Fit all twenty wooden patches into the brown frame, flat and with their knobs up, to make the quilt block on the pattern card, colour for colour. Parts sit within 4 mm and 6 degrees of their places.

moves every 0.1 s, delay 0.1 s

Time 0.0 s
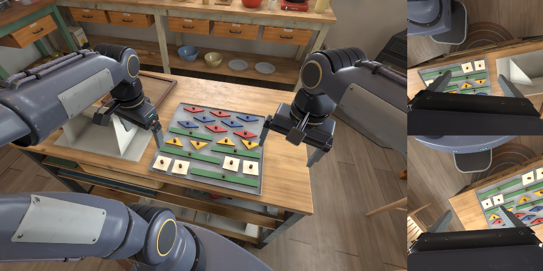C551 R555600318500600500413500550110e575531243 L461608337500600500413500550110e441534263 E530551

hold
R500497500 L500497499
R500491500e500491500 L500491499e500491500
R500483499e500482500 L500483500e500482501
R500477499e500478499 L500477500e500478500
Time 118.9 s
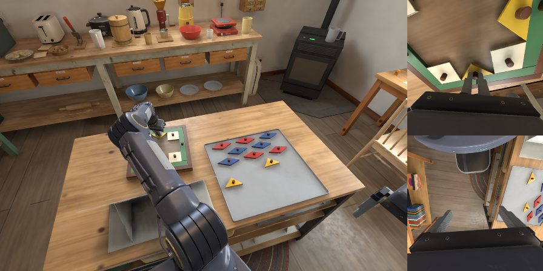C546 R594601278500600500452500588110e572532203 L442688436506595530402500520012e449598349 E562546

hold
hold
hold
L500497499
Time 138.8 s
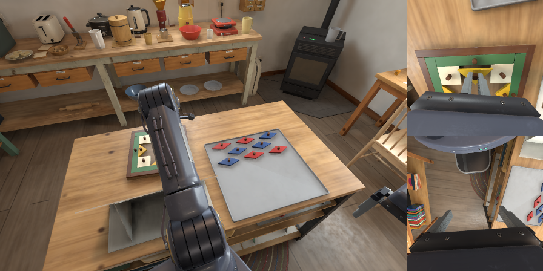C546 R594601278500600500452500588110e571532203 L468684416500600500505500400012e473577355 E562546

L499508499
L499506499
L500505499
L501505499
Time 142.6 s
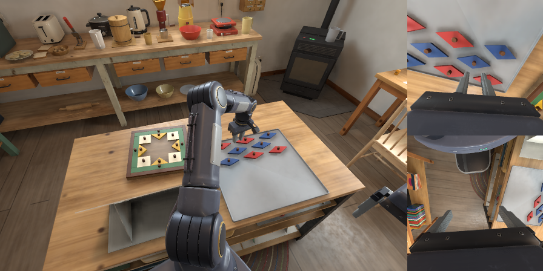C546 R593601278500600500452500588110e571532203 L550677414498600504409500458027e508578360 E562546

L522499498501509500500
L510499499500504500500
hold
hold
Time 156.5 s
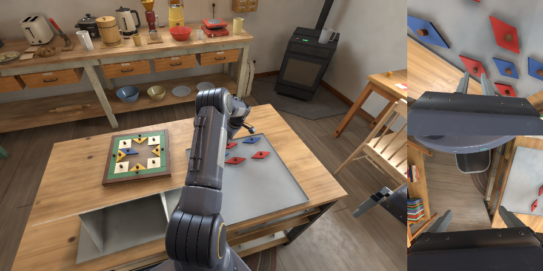C546 R594601278500600500452500588110e571532203 L536686422488599510438500422027e511582361 E562546

L500503500
L499510500
L499514499
L499513499
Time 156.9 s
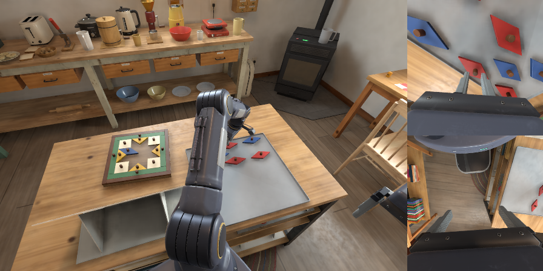C546 R594601278500600500452500588110e571532203 L536690422488599510438500422027e512585362 E562546

L499509499
hold
hold
L500499499500500500481
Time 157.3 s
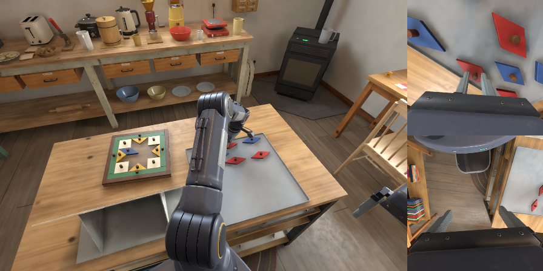C546 R594601278500600500452500588110e571532203 L536693422487599510438500422027e512587362 E562546

hold
hold
hold
hold
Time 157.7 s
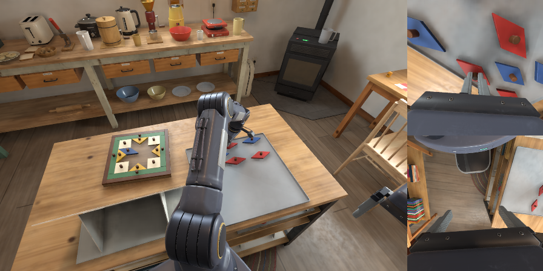C546 R594601278500600500452500588110e571532203 L536693422487599510438500422012e512587362 E562546

hold
L499497500
L499489500
L498478499
L490470498500504500500e486480494
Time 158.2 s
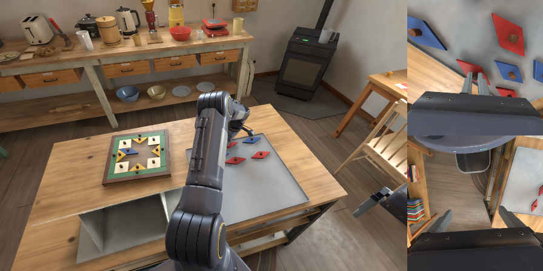C546 R594601278500600500452500588110e571532203 L536688422487599510438500422012e511583361 E562546

L479470498500509500500
L464476499500512499500
L452484498499515499500
L446493497499515500500
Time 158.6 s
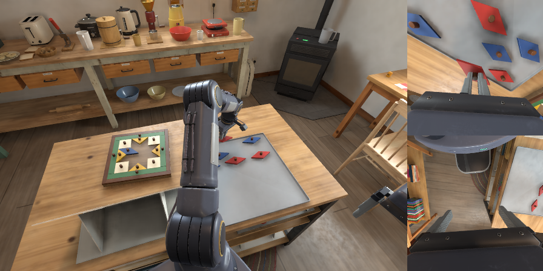C546 R594601278500600500452500588110e571532203 L522678421490599512425500434012e499574358 E562546

L444497497500515500500
L444499497500515500500
L446499497500515500500
L445499497500516500500e464498491
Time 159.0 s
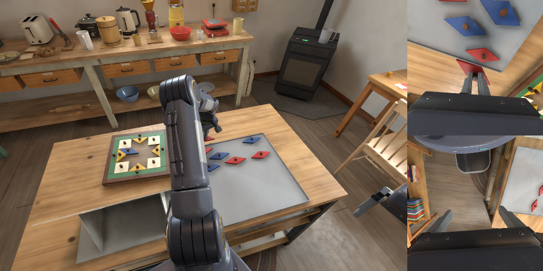C546 R594601278500600500452500588110e571532203 L498677420493599514412500453012e485570354 E562546

L445499497500516500500e463500490
L446499497500515500500e466502490
L446500497500515500500
L445500497500515500500
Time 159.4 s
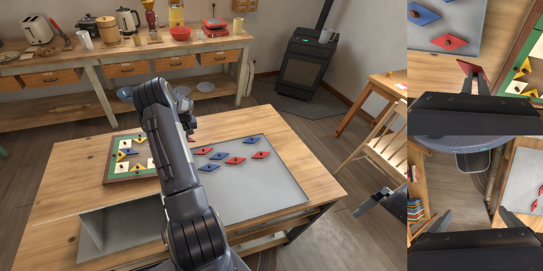C546 R594601278500600500452500588110e572532203 L474678419496599515403500475012e469571349 E562546

L444499497500515500500
L446499497500515500500
L445500497500516500500
L446499497501516500500
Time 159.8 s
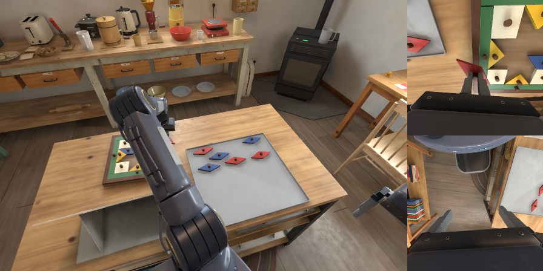C546 R594601278500600500452500588110e572532203 L450678418500599515400500498012e456576344 E562546

L446499497501515500500e470520488
L447500497500515500500
L446502496500515501500
L453503497500513500500
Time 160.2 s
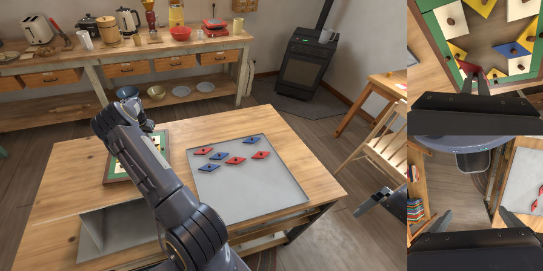C546 R594601278500600500452500588110e572532203 L426678417503599515402500521012e445586340 E562546

L463504497500511500500
L474507498501508501500
L485508499501505501500
L493505499
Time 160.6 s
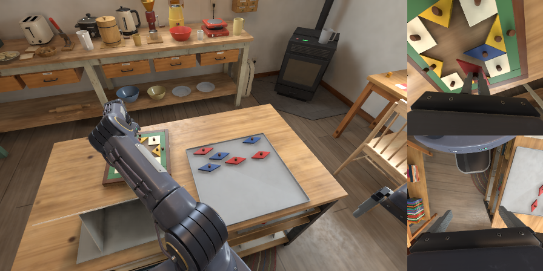C546 R594601278500600500452500588110e572532203 L414681416505599515406500533012e441595340 E562546

L498501499500501500500
hold
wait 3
L501499500
L502499500
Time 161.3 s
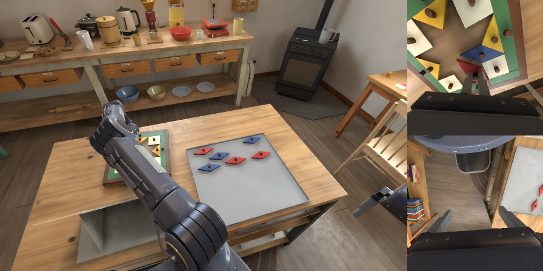C546 R594601278500600500452500588110e572532203 L414681416505599515406500534012e441596340 E562546

hold
hold
hold
L500505499
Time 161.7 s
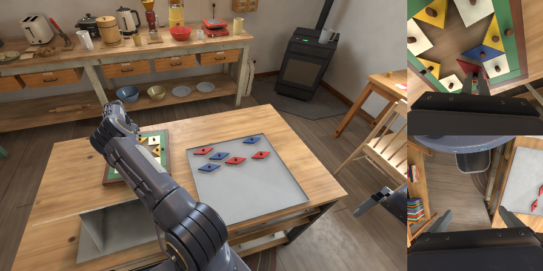C546 R594601278500600500452500588110e572532203 L414681416505599515406500534012e441595341 E562546

L499510498
L499510499
L499507499
L500506499
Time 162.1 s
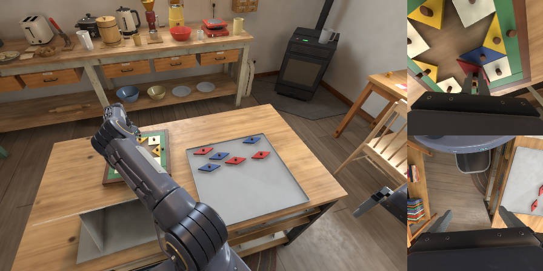C546 R594601278500600500452500588110e572532203 L414685416505599515406500534012e441598341 E562546

L500505499
L500504500
L499504500500499500500
L499504500
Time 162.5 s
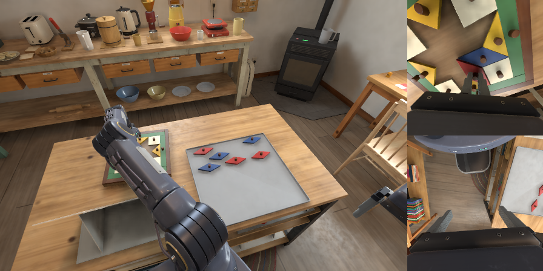C546 R594601278500600500452500588110e572532203 L414688416505599515406500533012e441600342 E562546

L499502500
L500501499
hold
hold
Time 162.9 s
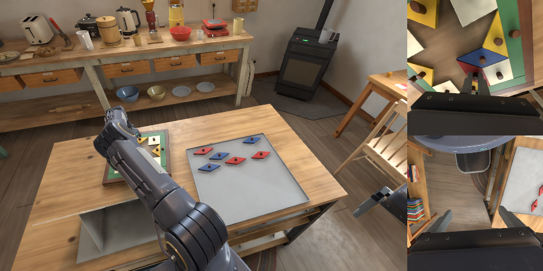C546 R594601278500600500452500588110e572532203 L413689416505599515406500533012e441601342 E562546

L500500499500500500515
hold
hold
hold
hold
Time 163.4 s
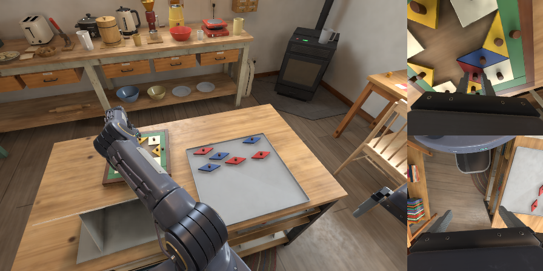C546 R594601278500600500452500588110e572532203 L413689416505599515406500533027e441601342 E562546

hold
L500494500
L500486500
L507479500
L518477501500499500500
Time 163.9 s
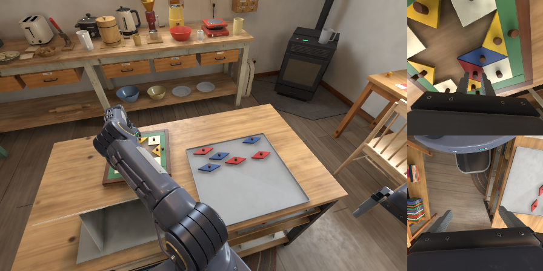C546 R594601278500600500452500588110e572532203 L414685416505599515406500533027e441597341 E562546

L532480502500498500500
L544486503500498500500e510472498
L552492504501498500500
L553496504501498499500
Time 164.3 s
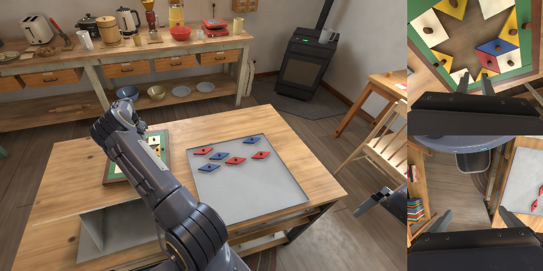C546 R594601278500600500452500588110e572532203 L429678418504599515405500531027e446584341 E562546

L553498504500497499500
L554499504500497500500
L553499504500498500500
L553499504501498499500
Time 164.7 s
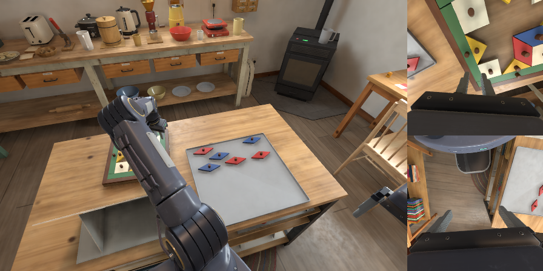C546 R594601278500600500452500588110e572532203 L453677420504599516404500527027e455577345 E562546

L553499504501498499500
L553499504500498500500e523495511
L553499504500497500500e523497511
L554500504501497500500
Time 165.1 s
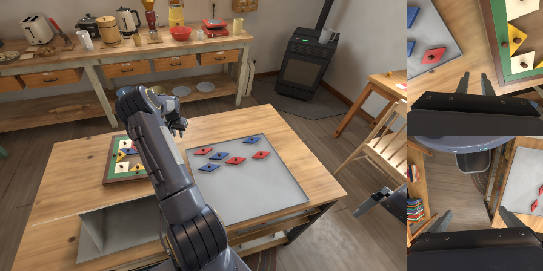C546 R594601278500600500452500588110e572532203 L477677423504598517403500523027e466575350 E562546

L554499504501498500500
L553499504500498500500
L553499504500498499500
L553499504501498499500
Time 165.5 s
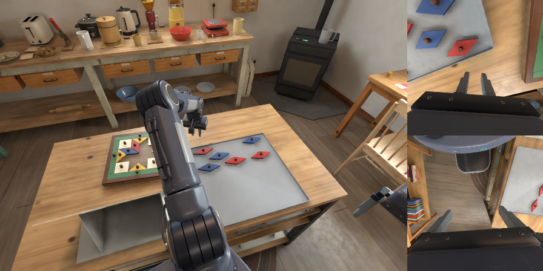C546 R594601278500600500452500588110e571532203 L503677425503598518402500519027e478575355 E562546

L553499504501497500500
L553499504501497500500e530508510
L553499504501498500500e529511509
L553499504501498500500
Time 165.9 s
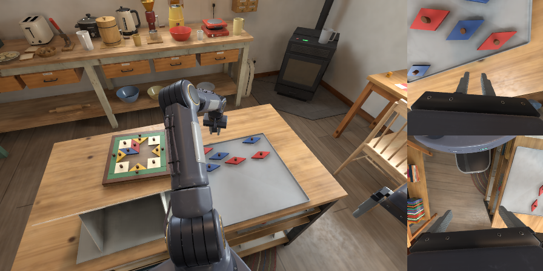C546 R594601278500600500452500588110e571532203 L524677427503598519401500516027e492578359 E562546

L553499504501497500500
L553499504
L552501504501498500500
L552503504501497499500
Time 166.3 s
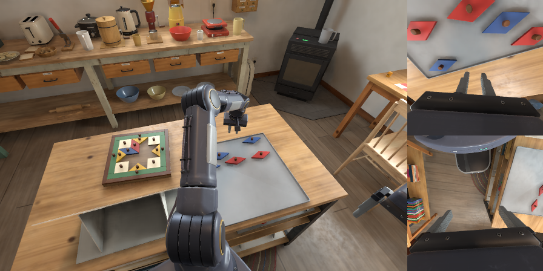C546 R594601278500600500452500588110e571532203 L548677430502598520401500512027e508584362 E562546

L548507503
L540511503501498500500
L529515502
L515517501
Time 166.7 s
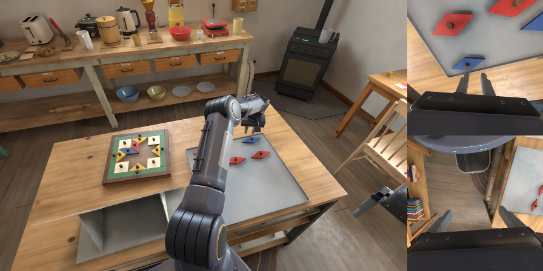C546 R593601278500600500452500588110e571532203 L567681431501598520400500508027e522595362 E562546

L505513500500499499500
hold
hold
hold
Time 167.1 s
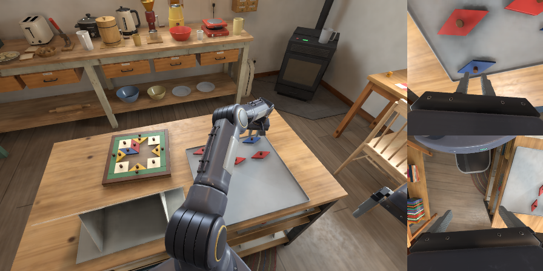C546 R593601277500600500452500588110e571532203 L570686432502598520400500507027e524598363 E562546

hold
hold
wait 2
L499507499
L499514499
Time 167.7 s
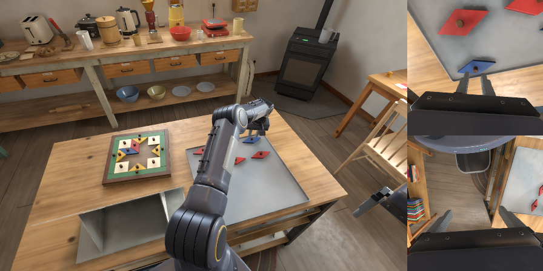C546 R593601278500600500452500588110e571532203 L570687432502598520400500508027e524599363 E562546

L499515499
L499511499
L499506500
hold
